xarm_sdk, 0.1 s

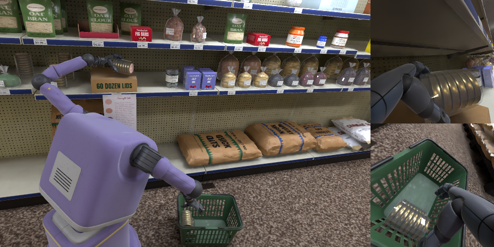R 575 -288 261, -12 27 -96, 56 -78 -29, 83, tips 17 -27 94, 26 108 96, 7 108 96. L 562 407 1097, 66 -39 -64, -75 -39 -54, 83, tips 16 11 104, 26 -89 107, 7 -89 107. Camera -426 -884 1539, 72 51 -47, 62 -78 9
right.set_servo_cartesian([574.7, -288.3, 261.1, -163.2, -3.2, 34.9])
right.set_gripper_position(850)
right.move_thumb(17.1, -27.4, 94.2)
right.move_index(26.3, 108.0, 96.3)
right.move_middle(7.2, 108.0, 96.3)
left.set_servo_cartesian([561.7, 406.7, 1097.4, -139.8, -33.2, -87.2])
left.set_gripper_position(850)
left.move_thumb(15.8, 10.6, 103.9)
left.move_index(26.3, -89.0, 106.6)
left.move_middle(7.2, -89.0, 106.6)

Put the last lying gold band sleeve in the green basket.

right.set_servo_cartesian([589.4, -263.0, 307.8, -160.2, -3.1, 37.2])
right.move_thumb(17.2, -27.1, 94.3)
right.move_index(26.3, 108.1, 96.2)
right.move_middle(7.2, 108.1, 96.2)
left.set_servo_cartesian([545.0, 369.9, 1099.1, -137.5, -31.6, -93.5])
left.set_gripper_position(709)
left.move_thumb(11.8, -19.2, 105.0)
left.move_index(26.3, -58.2, 104.6)
left.move_middle(8.2, -70.3, 107.6)
